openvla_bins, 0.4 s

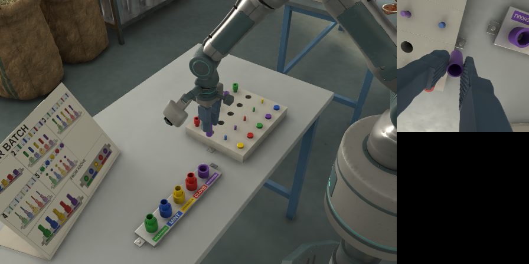R 28 -16 1214, 3 73 69, -62 56 -56, 21. Base. Camera 929, -4 -73 -68

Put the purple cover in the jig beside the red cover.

117 175 82 128 128 128 36 128 128 128
